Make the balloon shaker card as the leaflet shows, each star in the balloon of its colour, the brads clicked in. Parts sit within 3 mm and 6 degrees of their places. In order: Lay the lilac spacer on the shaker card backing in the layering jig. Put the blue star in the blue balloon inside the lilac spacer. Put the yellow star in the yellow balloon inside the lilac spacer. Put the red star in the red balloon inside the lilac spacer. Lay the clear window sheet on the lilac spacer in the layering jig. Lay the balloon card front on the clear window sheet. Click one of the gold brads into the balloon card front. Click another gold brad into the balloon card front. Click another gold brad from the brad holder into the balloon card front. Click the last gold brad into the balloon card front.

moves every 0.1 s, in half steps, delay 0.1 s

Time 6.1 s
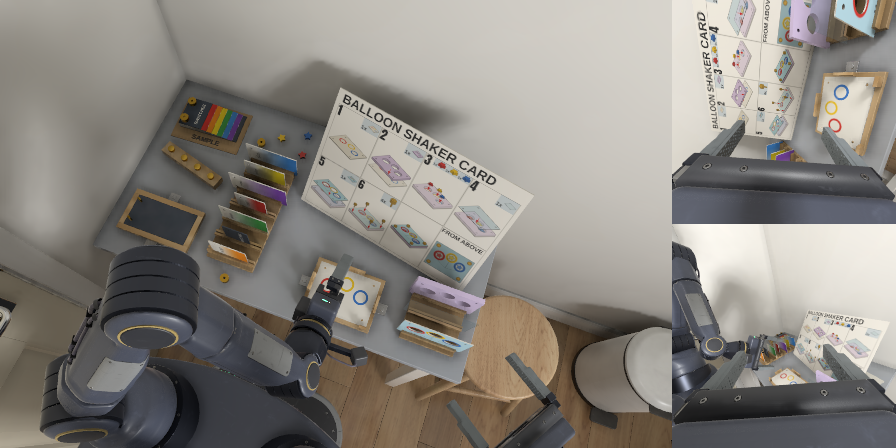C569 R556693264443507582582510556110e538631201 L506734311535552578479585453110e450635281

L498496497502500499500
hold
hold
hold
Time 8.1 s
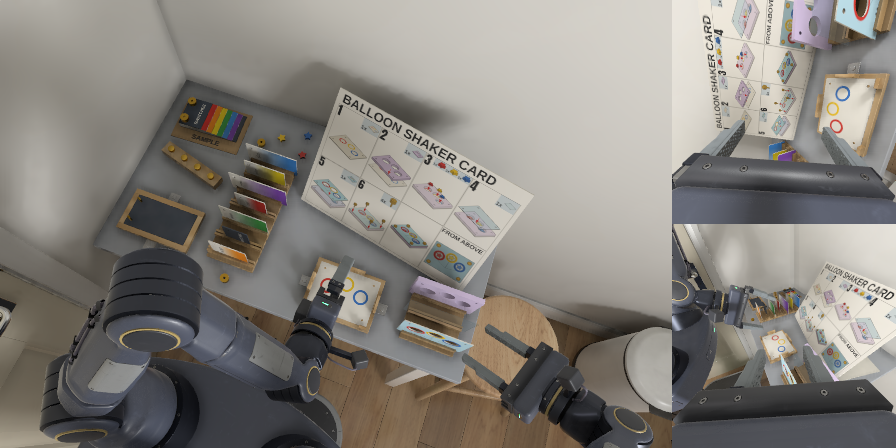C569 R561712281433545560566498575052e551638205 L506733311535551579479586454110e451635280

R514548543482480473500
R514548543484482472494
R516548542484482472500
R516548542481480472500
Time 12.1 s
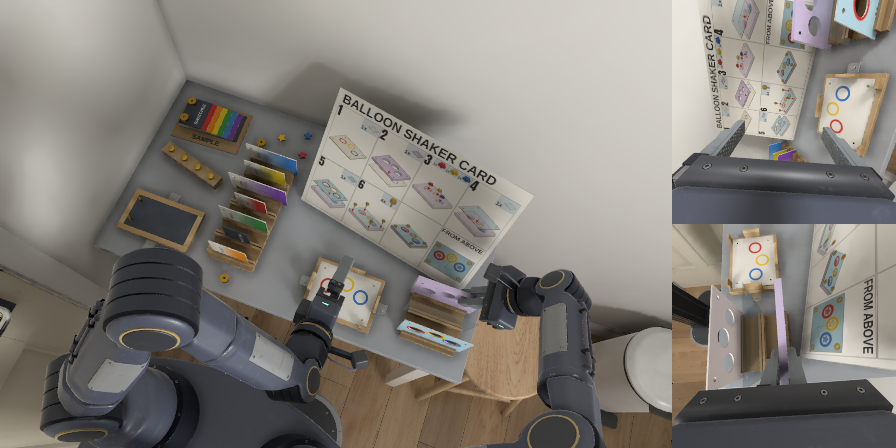C569 R569754308453587517535500594010e568660238 L506733311535551579479586454110e451635280

R496450501498500501500
R485424510491502504500
R473412520483502507500
R456408528481502508500e478480524
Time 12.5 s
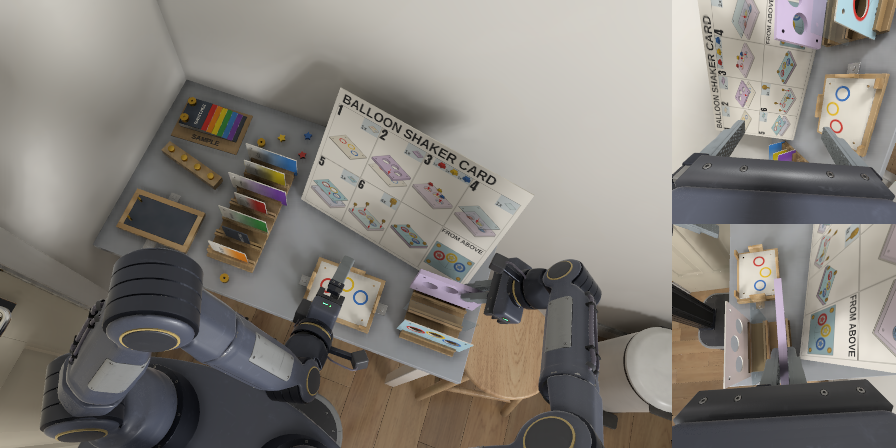C569 R568743309452587514535505593010e566656238 L506733311535551579479586454110e451635280

R445414529481502508500
R435420525479502509500
R425426520478502510500
R413440514476504511500
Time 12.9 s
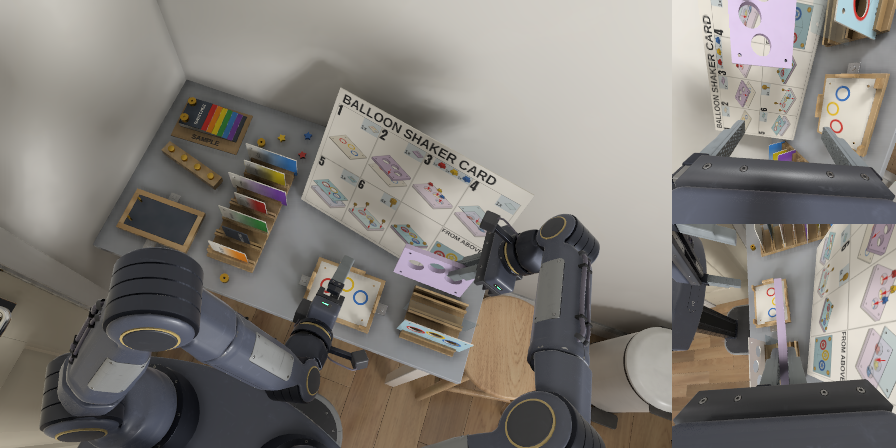C569 R557726315447585502536520591010e560652244 L506733311535551579479586454110e451635280

R403460506474504512500
R405498498473504513500
R412532493474504512500
R429554494479504509500
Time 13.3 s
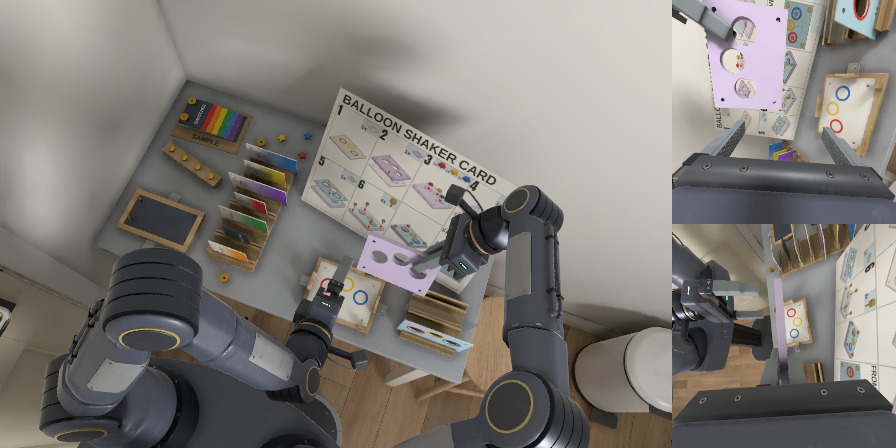C569 R538721316440579488536540584010e555649249 L506733311535551579479586454110e451635280

R449554495486502507500
R467544497491500504500
R477532498494500502500e509520513
R486516497e508514505
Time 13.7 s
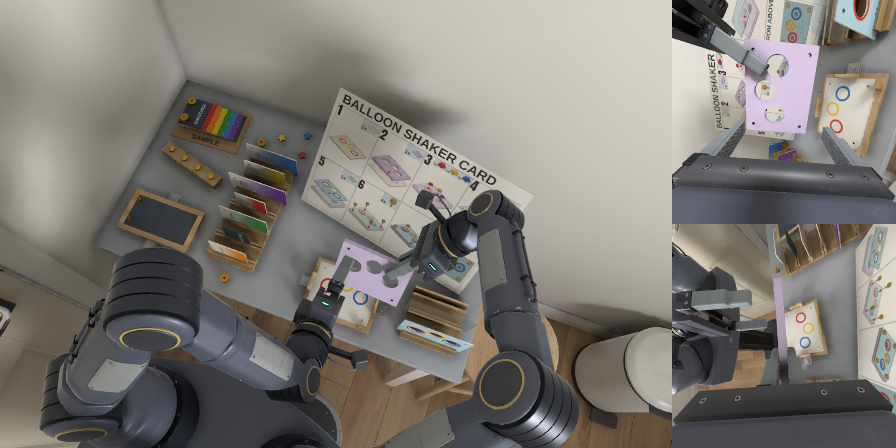C569 R529731315437575481535550579010e555653255 L506733311535551579479586454110e451635280

Re503506501
hold
hold
L503506512
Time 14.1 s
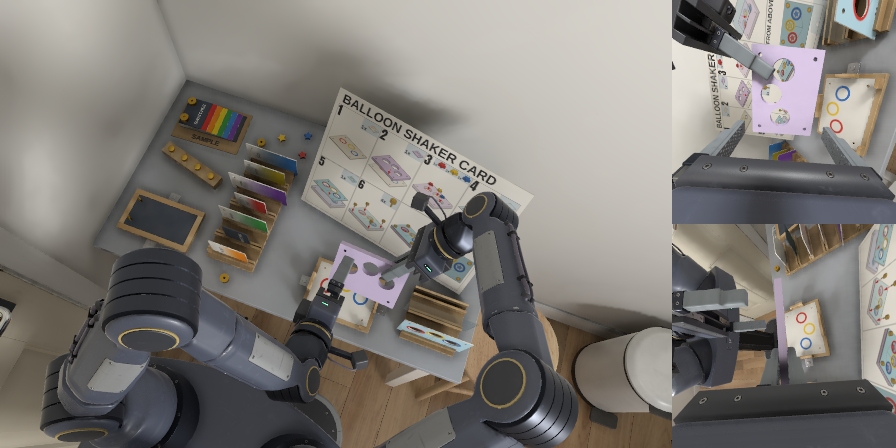C569 R528733315437575480535550579010e556655256 L506733311535551579479586454110e451635280

L508512523
L512518533501498497500
L514516532
L510516527
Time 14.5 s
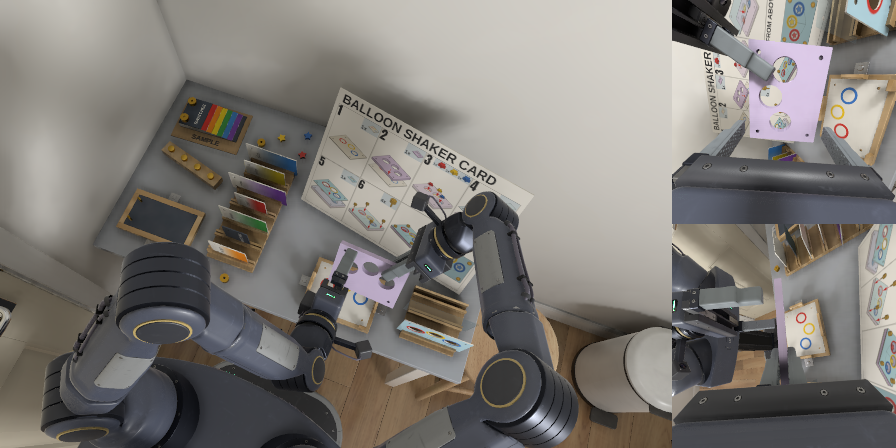C569 R528733315437575480535550579010e556655256 L509736316535550579480587454110e453637282

R497498499 L507510517
L503504508
hold
hold
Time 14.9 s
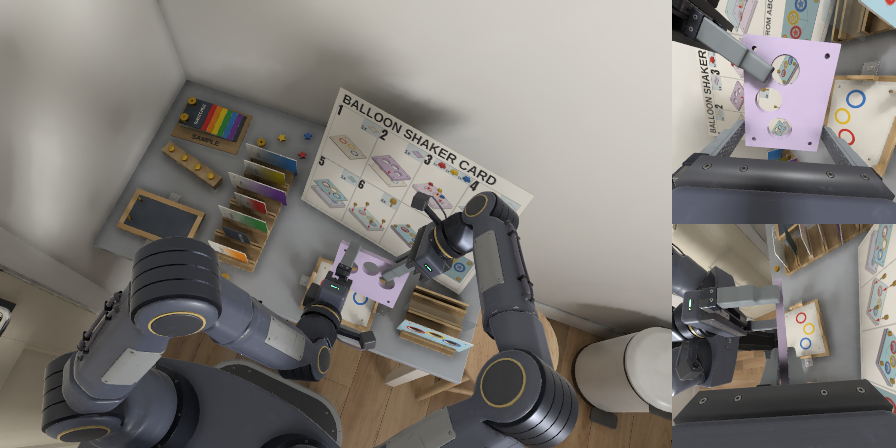C569 R528733315437575480535550579010e556655256 L510738319535550579480587454110e455640285

L497498499500500500493
hold
hold
hold
L496500498500500500497
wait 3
R497498499500502500514 L497498499
hold
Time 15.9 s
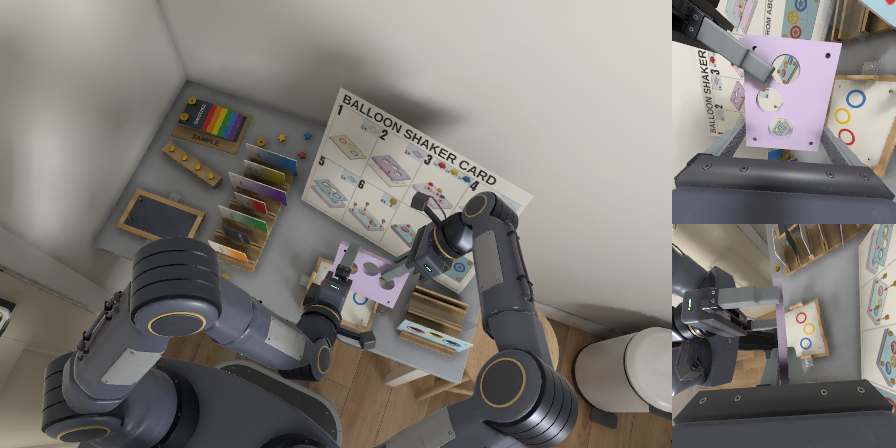C569 R528733315437575480535550579010e556655256 L510738319535550579480587454104e455640285

hold
hold
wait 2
R506490501
R518474505
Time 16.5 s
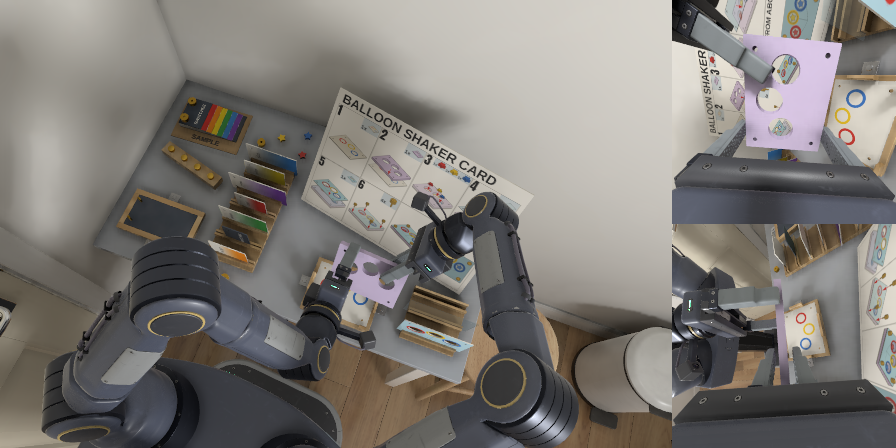C569 R528733315437575481536550579024e556655256 L510738319535550579480587454104e455640285

R538458506504498499500 L496504498496500501500
R554448505508498497500 L494512499489500505500
R562466488514498493500 L490522499479498509500
R560504463522498490500 L487528499472498511500
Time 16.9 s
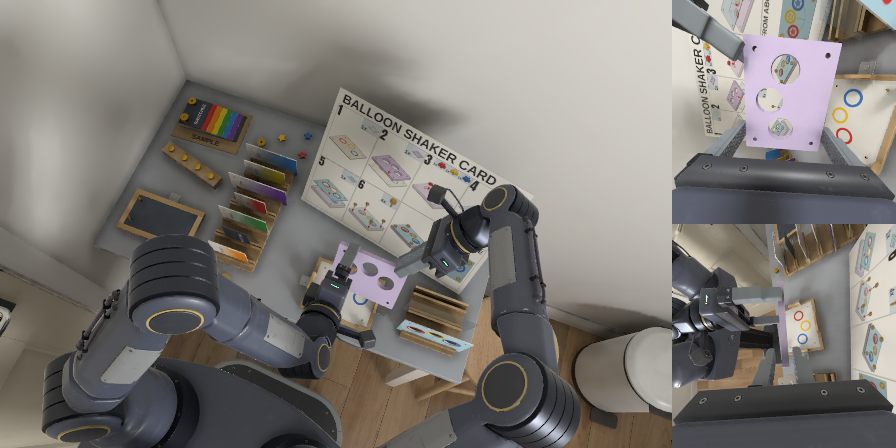C569 R535726316437576482536548580024e556654254 L510739319534554577479584451104e454639286

R558534443528496489503 L484534498465498513500
R559542437530494488500 L483536497465498516500
R560538442531494485500 L483536497465498516500
R560532446531496485500 L485534495464498514500
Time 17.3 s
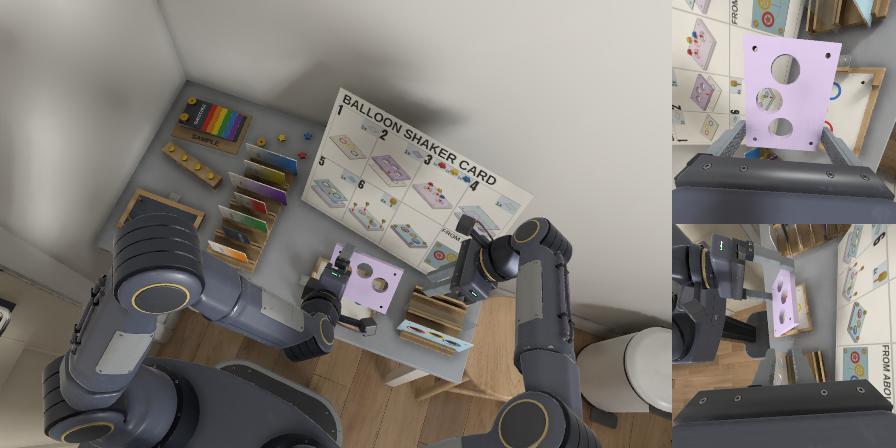C569 R546729308442582494536532587024e558649242 L508745319528570566474572435104e449639292

R554528451528496489500e507490438 L485534495464498514500
R547526455524498489500e508496447 L483534497464498514500
R535522465519498492500 L485534495465498513500
R524514475513498494500 L485534495465498513500
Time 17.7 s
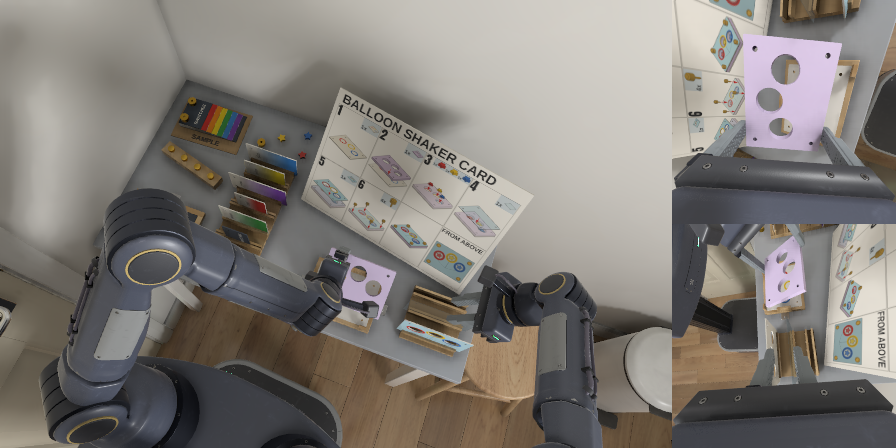C569 R560737296451586512535508593027e559646229 L505754318518589543468546417104e445641301

R513510484508498495500 L482534495465498516500
R505504492 L482532495465500516500
L484526494467500512500
L487522494471498510500
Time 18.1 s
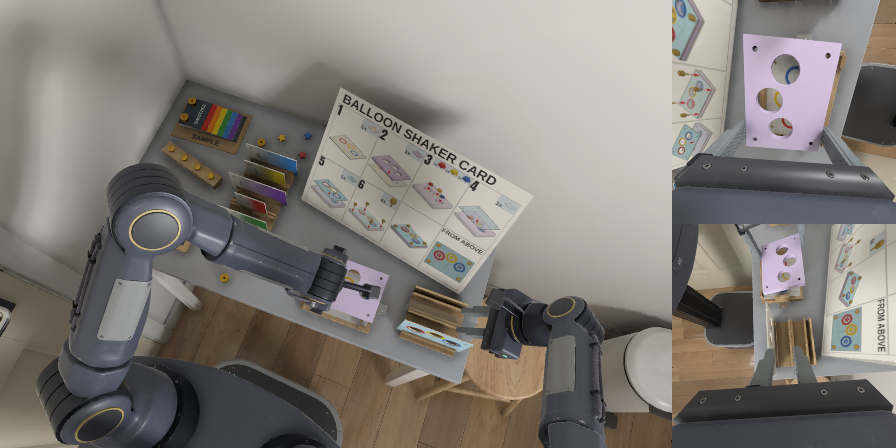C569 R564739293453587517534500594027e560646225 L502761318508598520465521409104e441649313

L490518495477498508500
L492512495483500507500
L493508497491500504500
L496502498497500502500
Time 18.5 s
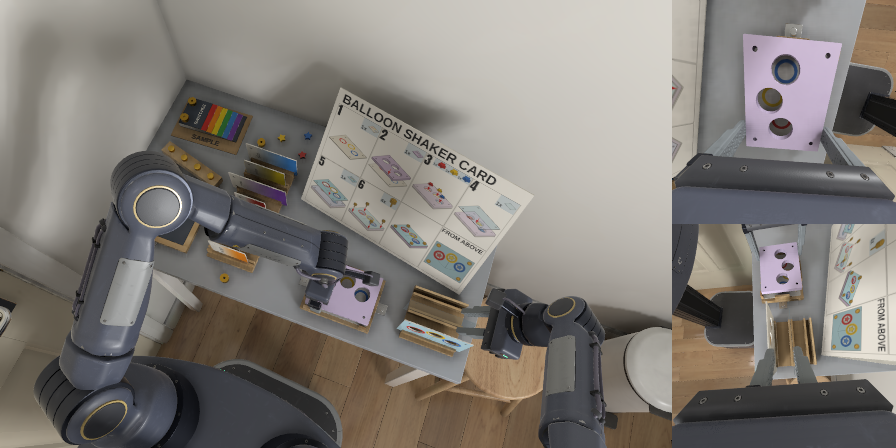C569 R564739293454587517534500594027e560646225 L500765317501600502466502406104e439656321

L497500499
hold
hold
L497508502500500500500
L498518504
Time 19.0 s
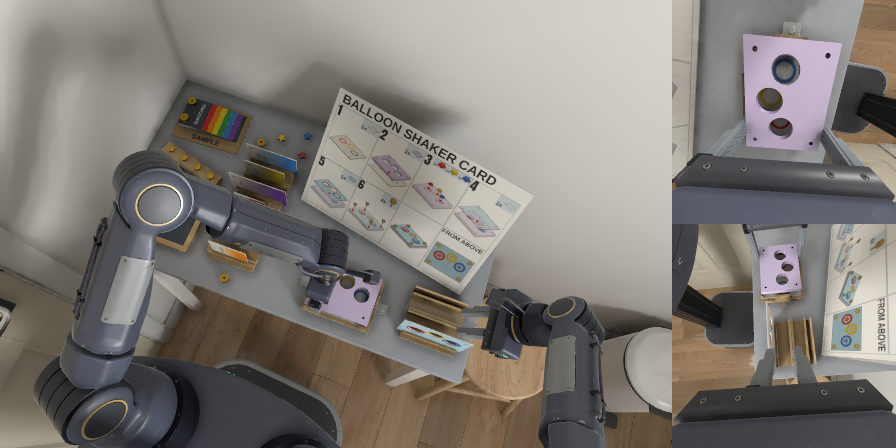C569 R564739293454587517535500594027e560646225 L500766317500600500465500406104e439657322

L498520504
L498514501500500500500
L497514499
L497512499
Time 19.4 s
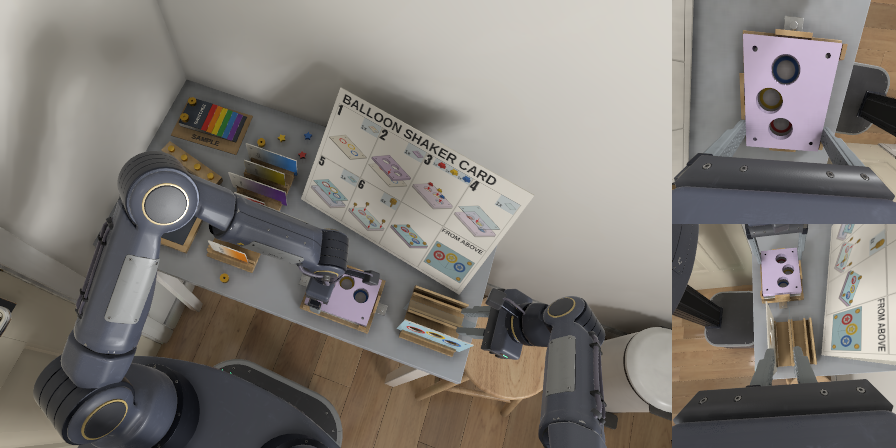C569 R564739293454587517535500594027e560646225 L500769317500600500465500406104e440660323

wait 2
L497500499
hold
L497500499500500500506
hold
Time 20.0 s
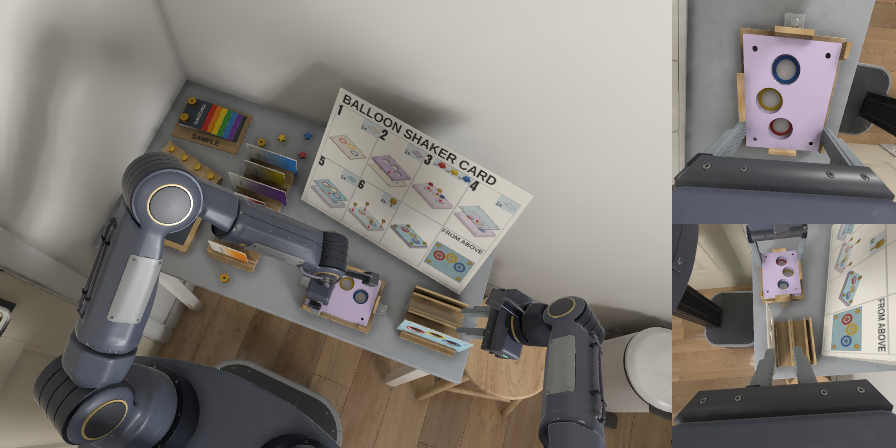C569 R564739293454587517535500594027e560646225 L500771317500600500465500406104e441661323

hold
hold
L497494499
L498474501501498497500
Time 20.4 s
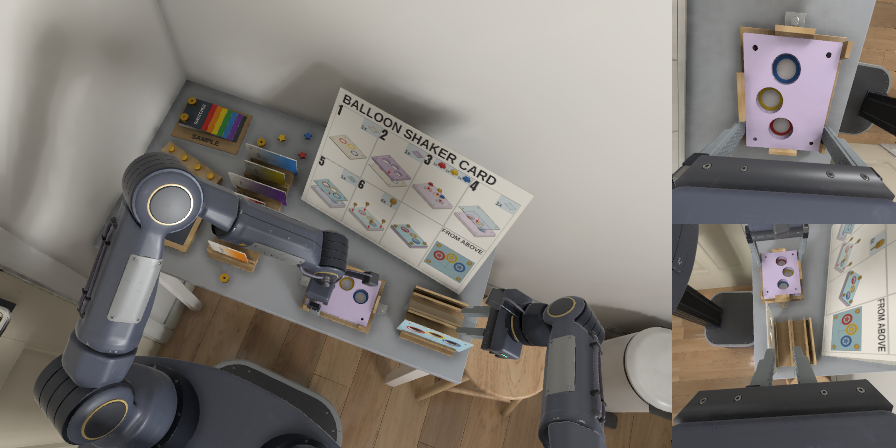C569 R564739293454587517534500594027e560646225 L500771317500600500465500406110e441661323

L497452507501492497494
L495444525502482492500
L489448545505472485482
L483454569505466482500
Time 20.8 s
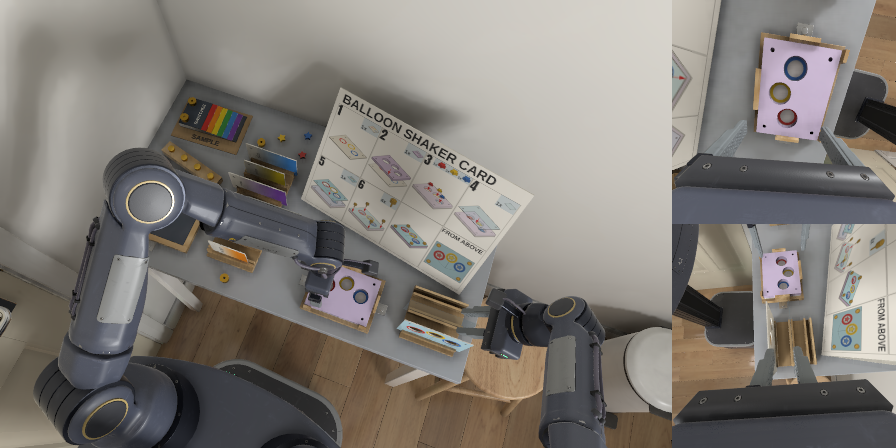C569 R564739293453587517534500594027e560646225 L499762321504600501474502404097e436656322

L478458584505464482489
L476460595506466484500
L474460599506466484490
L474462599505466482500e455488501
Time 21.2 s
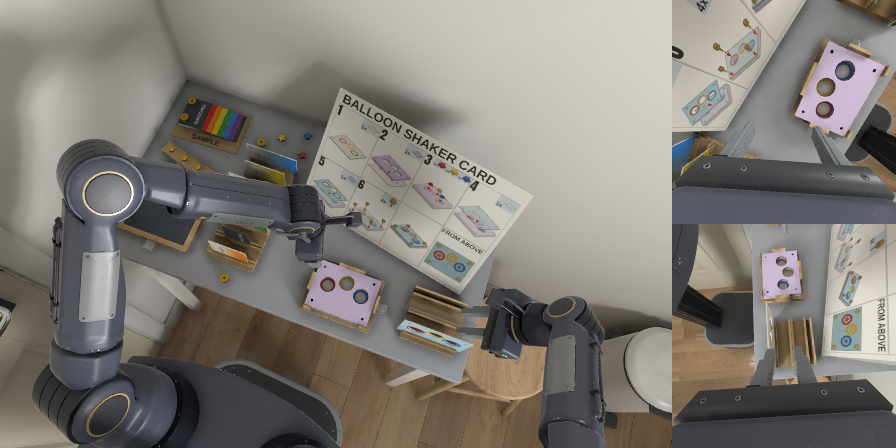C569 R564739293453587517534500594027e560646225 L495753339515599508499508400074e424651322

L474466599505466482490
L476470602505464482500
L476474599505466482490
L476480599506466484500
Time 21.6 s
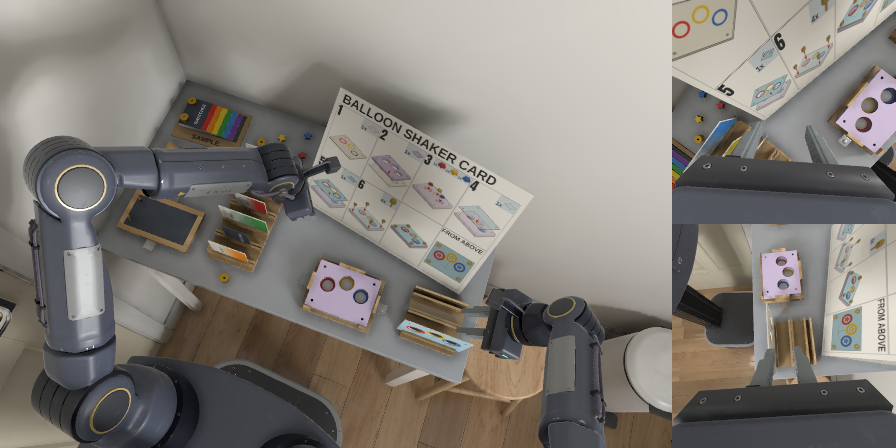C569 R564739293454587517535500594027e560646225 L491747357523596515522510403061e415649323

L478486598506466484489
L481496596505464482500
L485504594505466482492
L486514593506466484500
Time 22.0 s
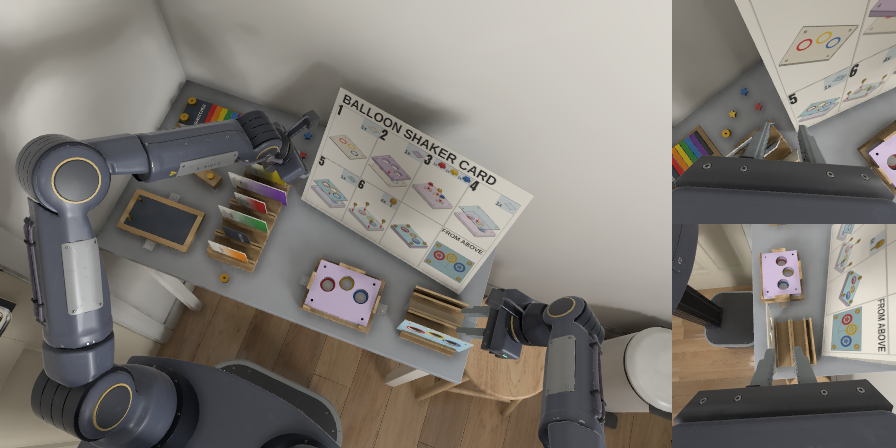C569 R564739293454587517535500594027e560646225 L486745378530592525547509412040e411652325

L488528591508466483500
L494542590508466483500
L496554586506466484500
L499560572505468485500e541554526
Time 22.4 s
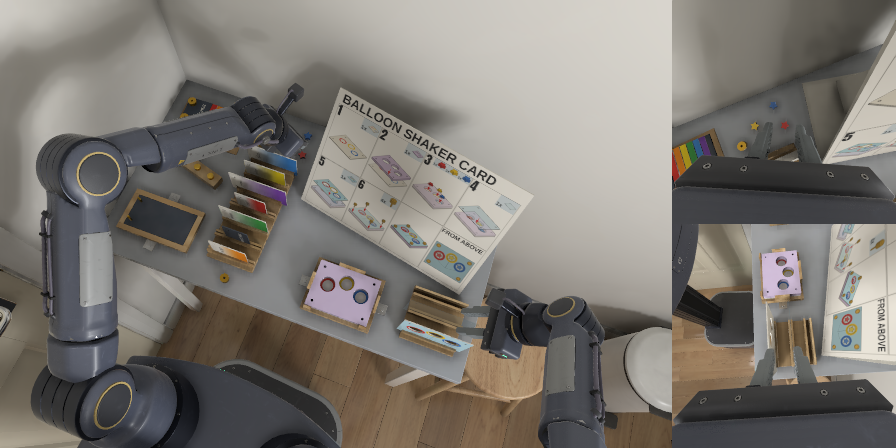C569 R564739293454587517535500594027e560646225 L484752400533587538570505429032e413660331

L503560555506474487500e541548519
L506546534505482490500
L505534518503488493500
L500516507502492496500
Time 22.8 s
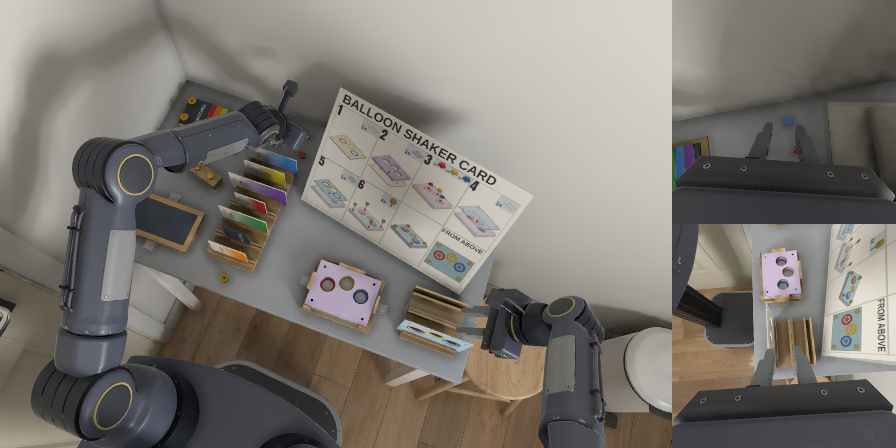C569 R564739293454587517535500594027e560646225 L484762410533583545580501441032e420670335

hold
L499498498
hold
L499500498500502500500
L502502499500508500500
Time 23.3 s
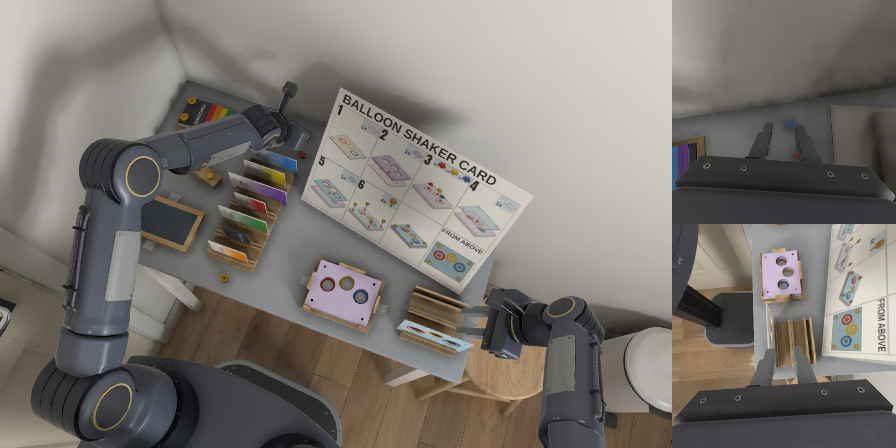C569 R564739293454587517535500594027e560646225 L485764411533582547583500444032e422671335

L506506501500518500500
L508510502500528500500
L511512502500534500500
L514514503500534500500
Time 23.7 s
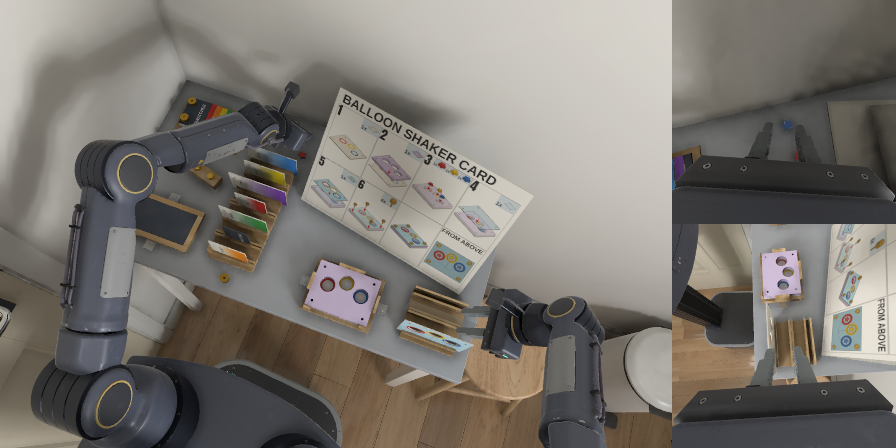C569 R564739293454587517535500594027e560646225 L486766411537582543575500434032e417676338

L514514503500534500500
L511512502500530500500
L508514502502524499500
L508520502501514497500
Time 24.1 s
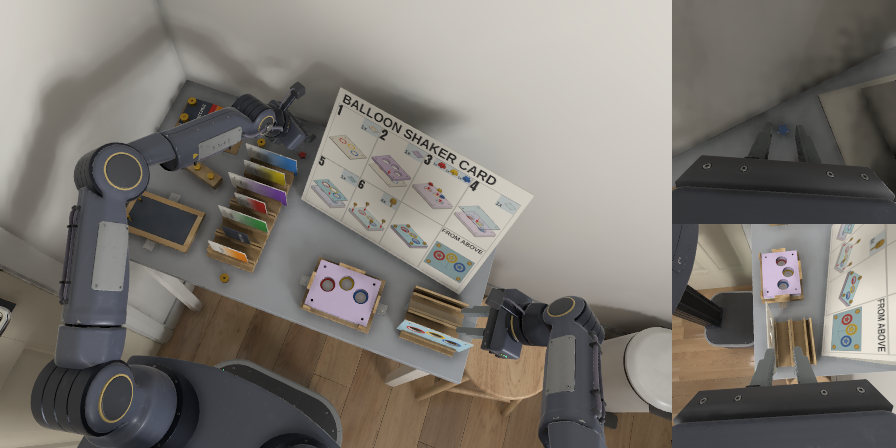C569 R564739293454587517535500594027e560646225 L489769412546582533558500418032e411688342

L507524500500506500500
L506516501500502500500
L503506501
L497500499
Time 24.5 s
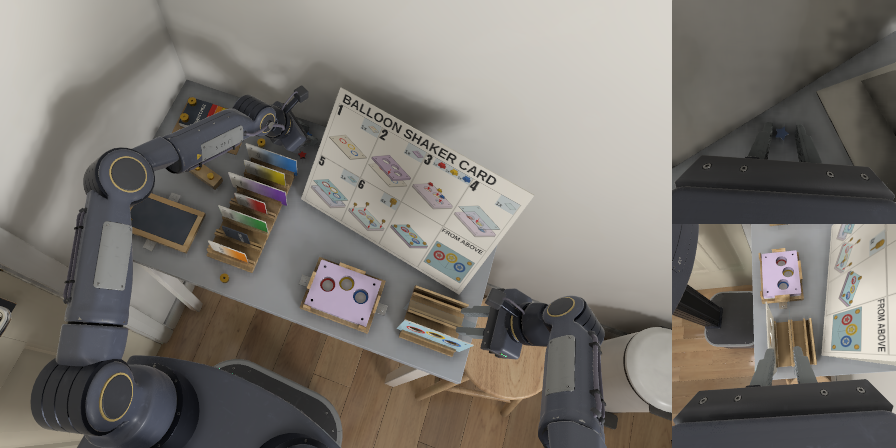C569 R564739293454587517535500594027e560646225 L490773413548582530552500415032e412694343

hold
hold
L499498498500500500468
hold
hold
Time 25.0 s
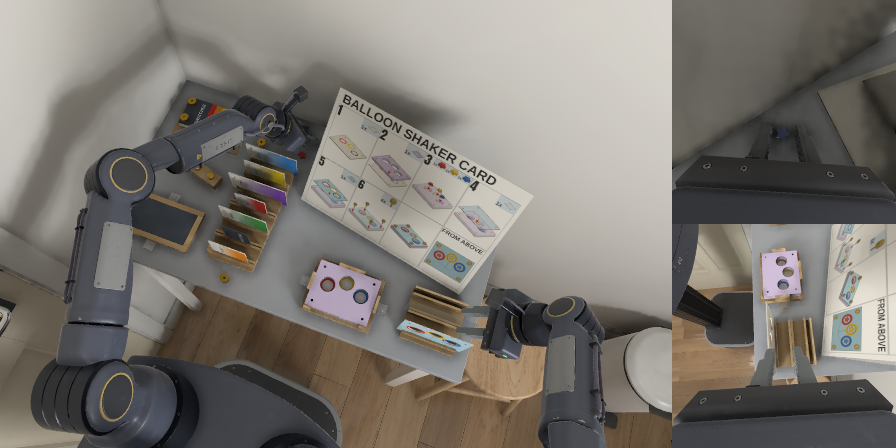C569 R564739293454587517535500594027e560646225 L491774413549582530552500415032e412695343

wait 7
L499498498
hold
hold
L498470497500502500500
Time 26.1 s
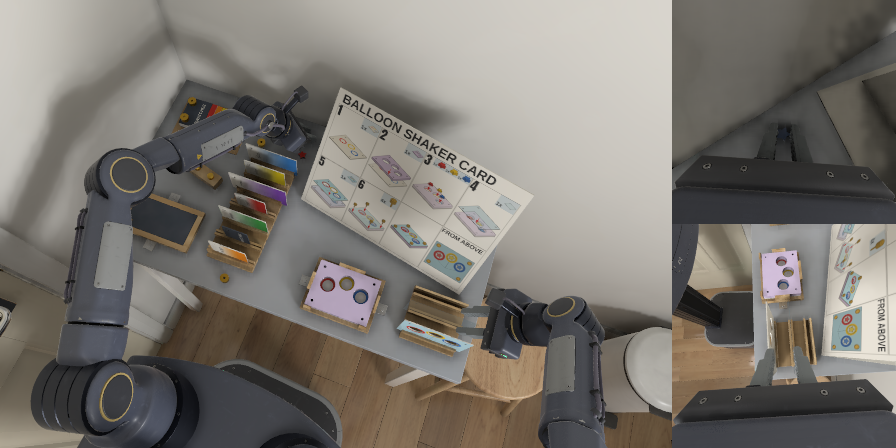C569 R564739293454587517535500594027e560646225 L491774413549582530552500415017e412695343

L495442492500504500500
L486414475500508500500
L478408455500510500500e459422484
L475408435500512500500e450410475
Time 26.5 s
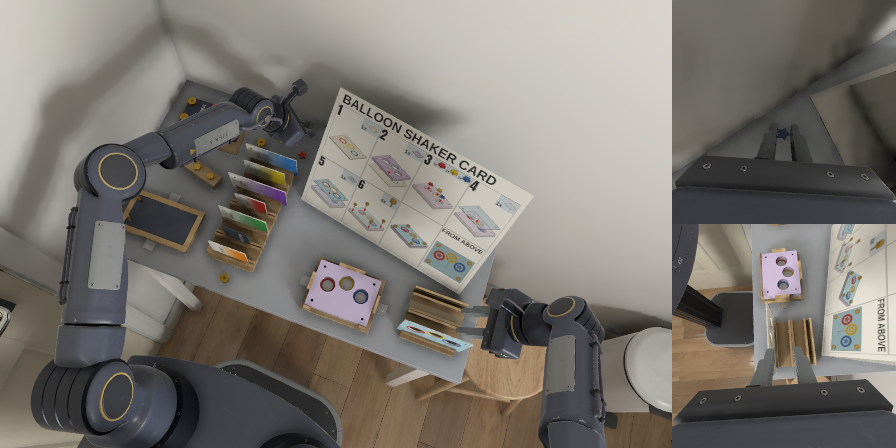C569 R564739293454587517534500594027e560646225 L490764411549582528550500413017e409688342

L479424416500510500500
L491444398500510500500
R499498498 L502462386498510501500
L513482384497508499500
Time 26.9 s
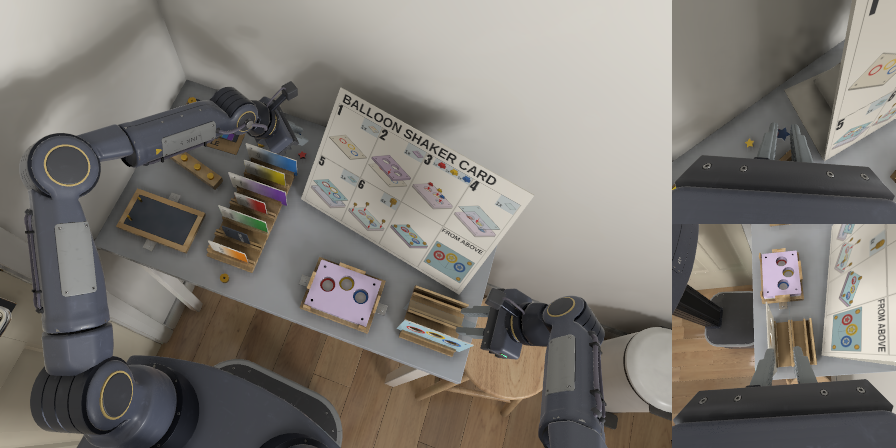C569 R564739293453587517534500594027e560645225 L486748395551582526543501410017e399669335

L522492383499508498500
L531502387500506500500
L535510386500506500500
L539516391500506500500e565452465
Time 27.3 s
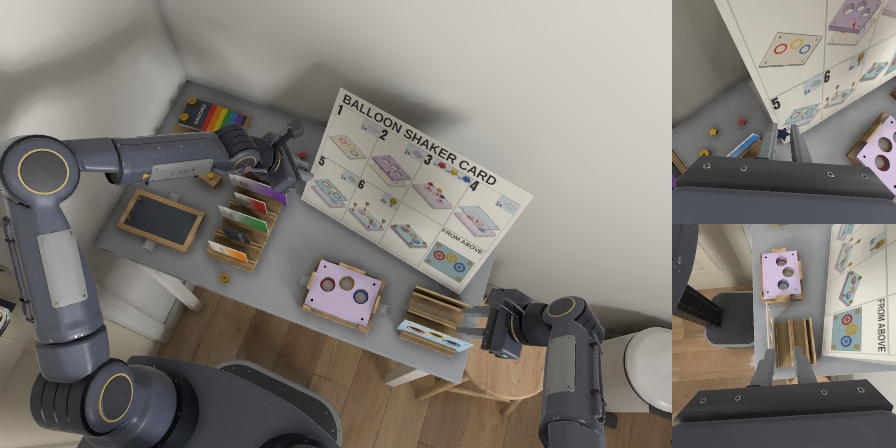C569 R564739293454587517534500594027e560645225 L491746371553582522538500408017e400656328

L541518394498506501500
L546520396498504501500
L546524396500504500500
L549528396500504500500
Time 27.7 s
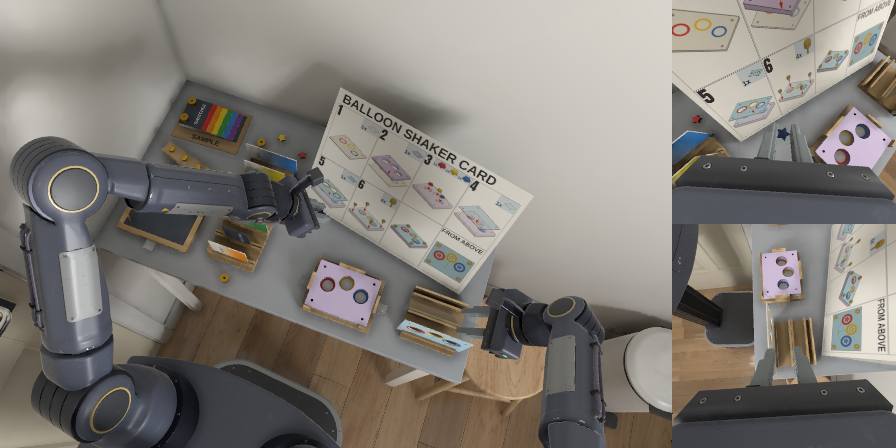C569 R564739293454587517535500594027e560646225 L500750349553582520535500406017e416646320

L551530395500506500500
L551532399
L552534404502504499500e617502402
L546534417502506499500e595514419
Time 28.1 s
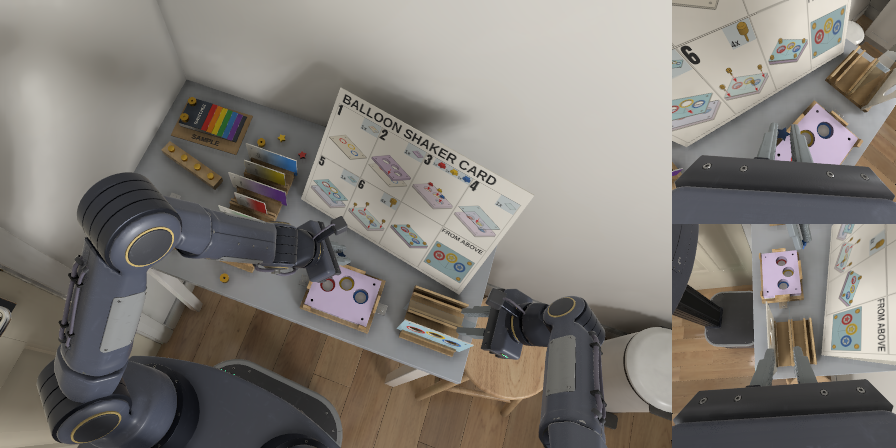C569 R564739293454587517535500594027e560646225 L510756330554582518532500405017e443640302

L539534432e574522437
L528530448500504500500e556522454
L517526467500504500500e540520469
L506514484
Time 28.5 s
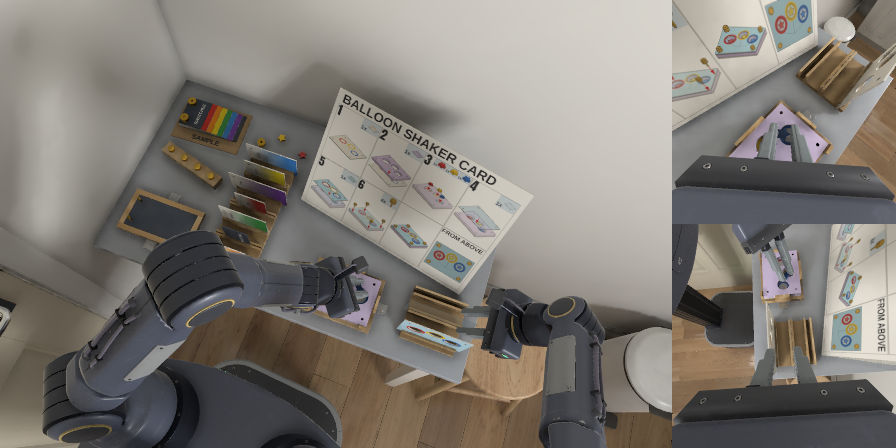C569 R564739293454587517534500594027e560646225 L520764313555582517529500404017e460644287

L501504494
hold
hold
L496506501500502500500
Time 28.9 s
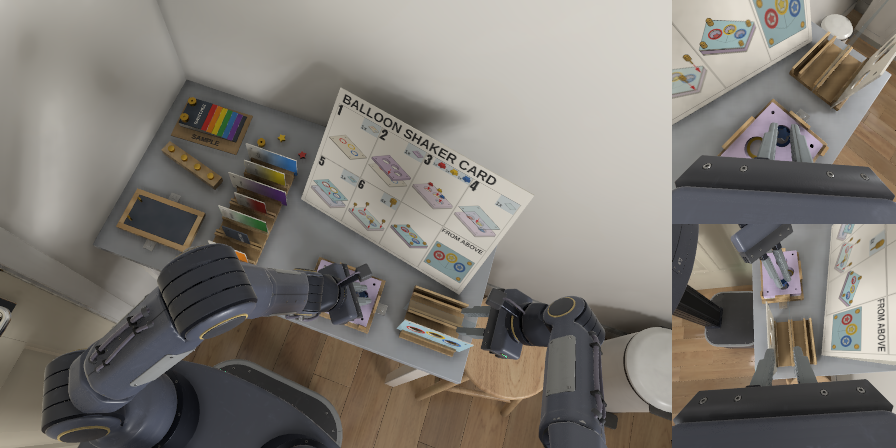C569 R564739293454587517534500594027e560646225 L521766311555582516528500404017e462646285

L493510500500504500512
L493508500
hold
hold
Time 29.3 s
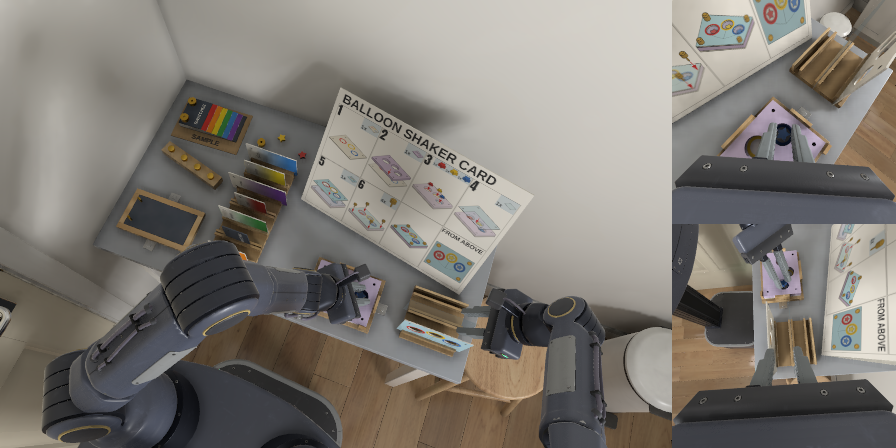C569 R564739293454587517535500594027e560646225 L521767311555582515526500404027e463647286

hold
hold
L496476505500498500500
L490454514499496503500
L474454544498490504500
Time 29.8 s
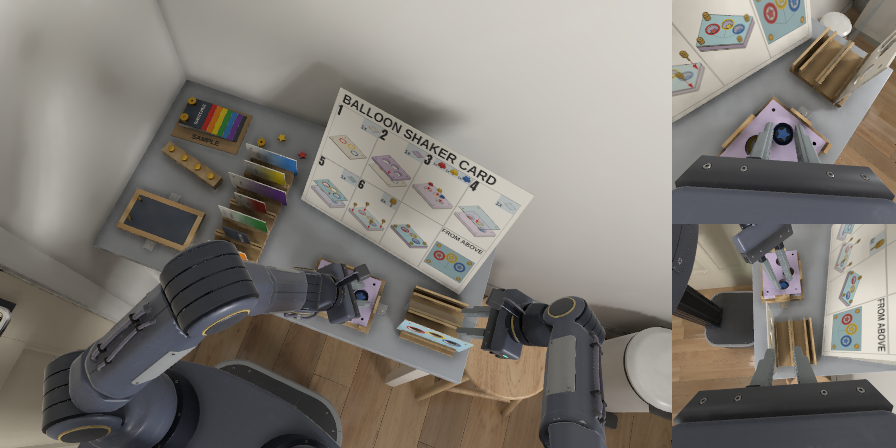C569 R564739293453587517535500594027e560646225 L520766312555582515527500404029e462646287

L456466574496486505500
L449476593496484505500
L448476599496484505500
L450476595496486505500
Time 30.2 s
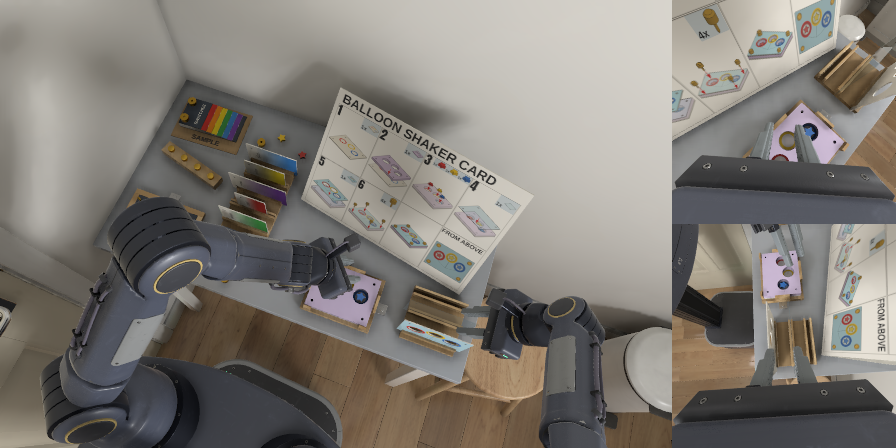C569 R564739293453587517535500594027e560646225 L513758325551584518535499406029e446641300

L450472599497486507500
L452470598497484507500
L452470598494484506500e426522548
L454470594494484506500e439522538
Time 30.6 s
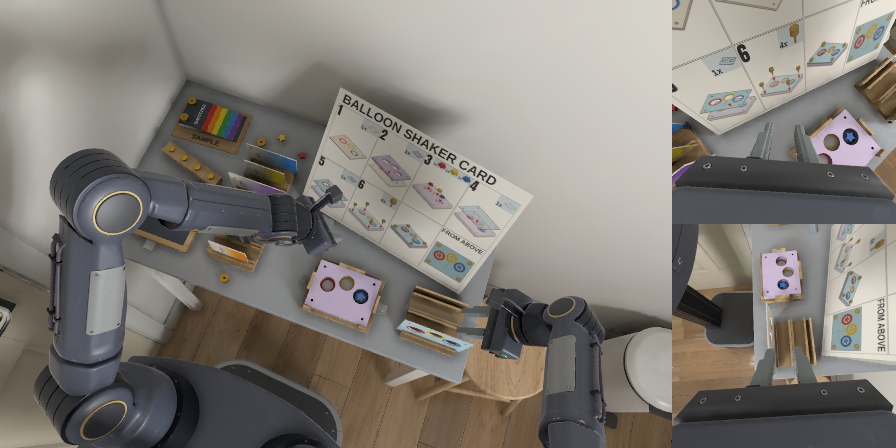C569 R564739293454587517535500594027e560646225 L503753346545587521545499411029e426644315

L454472594496484505500e451522532
L454474597497482507500
L453478600495482508503
L454484597495482508500
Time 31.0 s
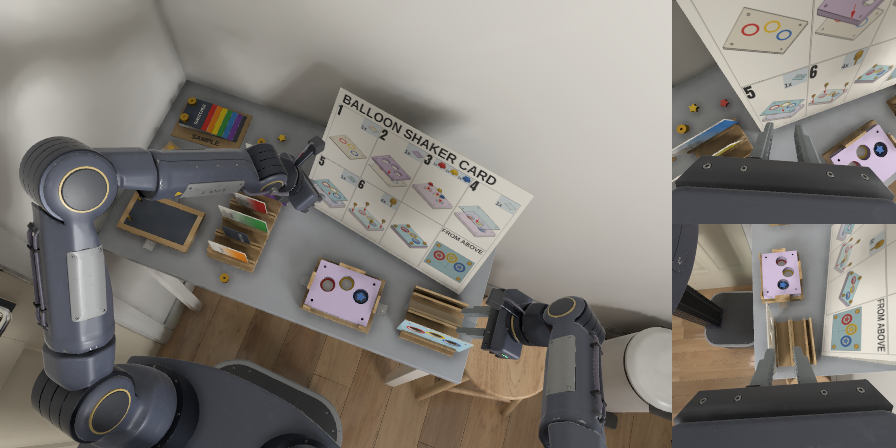C569 R564739293454587517535500594027e560645225 L493747366538590523556498417029e415648322

L452492598497482507500
L449504598497482507500
L449520593495482508500e495556539
L448538589495482508500
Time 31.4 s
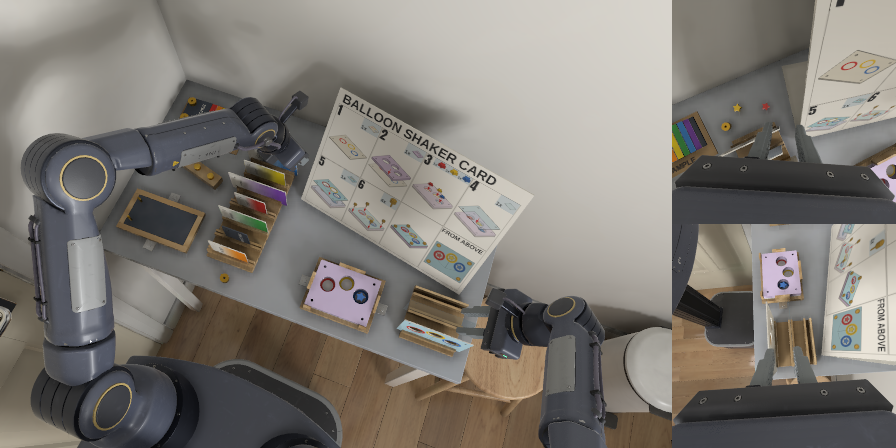C569 R564739293454587517535500594027e560645225 L485745384531592524565498424032e412655328

L452552579497482507500
L461558564497484507500
L469554547498486504500
L479546530499490503500
